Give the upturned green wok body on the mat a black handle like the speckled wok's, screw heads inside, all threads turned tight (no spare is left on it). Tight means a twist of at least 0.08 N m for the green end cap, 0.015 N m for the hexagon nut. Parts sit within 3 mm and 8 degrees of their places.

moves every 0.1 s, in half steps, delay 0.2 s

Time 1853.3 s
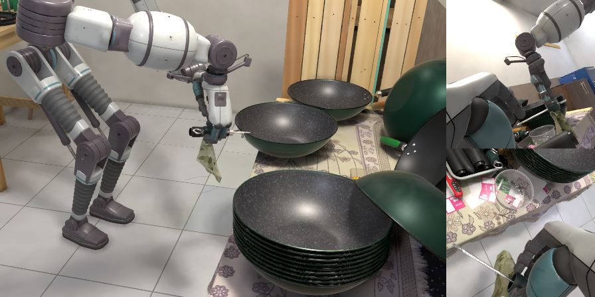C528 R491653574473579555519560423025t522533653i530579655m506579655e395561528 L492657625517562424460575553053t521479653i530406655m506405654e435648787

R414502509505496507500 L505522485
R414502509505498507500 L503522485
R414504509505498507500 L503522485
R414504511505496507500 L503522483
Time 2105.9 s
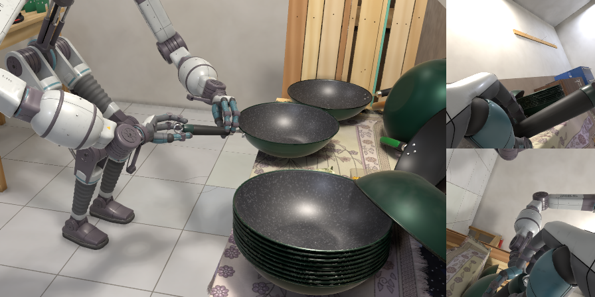C528 R472669605593517533464517592045t522525654i530590655m505591655e344591533 L507675618510561422460575553023t522463653i529420655m507420654e447648777

R502500498434488478500e518444476
R500498498456492486500
R500500498465494491500
R500502498467494490500
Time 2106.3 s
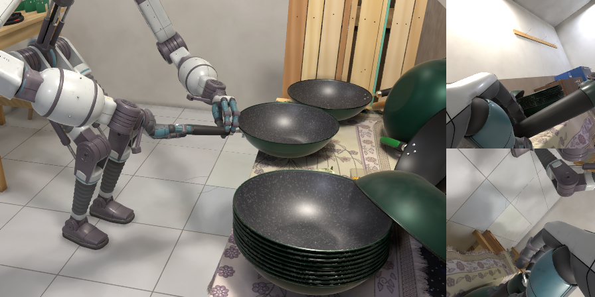C528 R472669605593517533463557574045t522525654i530590655m505591655e346580528 L507675618510561422460575553023t522463653i529420655m507420654e448648777

R500502498470494492500
R501502496472494491500e528466488
R502500498476494493500e525472491
R500502498478496494500e519480494
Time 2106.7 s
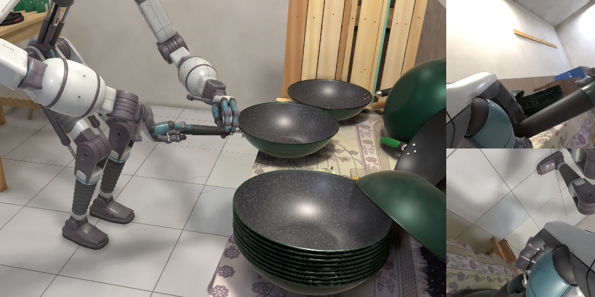C528 R472669605593518533465575557045t522525654i530590655m505591655e351573526 L507675618510561422460575553023t522463653i529420655m507420654e448648777

R500500498480498494500
R500500500483496495500
R500500498483496495500
R502500498480498494500
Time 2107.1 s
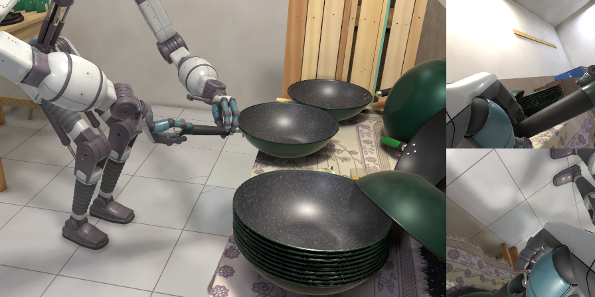C528 R472669605592518534468584544045t522525654i530590655m505591655e354570525 L507675618510561422460575553023t522463653i529420655m507420654e448648777

R502500498480498494500
R502500498482498493500
R502500498482496493500
R500500498487498495500
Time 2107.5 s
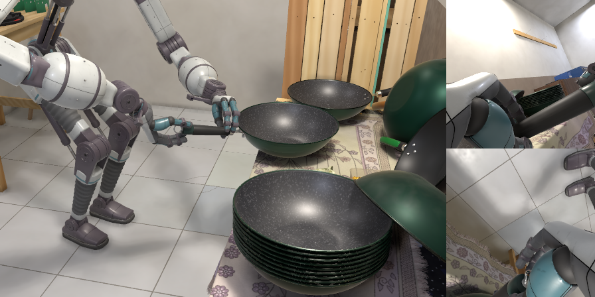C528 R472669605592518534471591530045t522525654i530590655m505591655e350575526 L507675618510561422460575553023t522463653i529420655m507420654e448648777

R500500500493500497500
R500500500498500498500
hold
hold
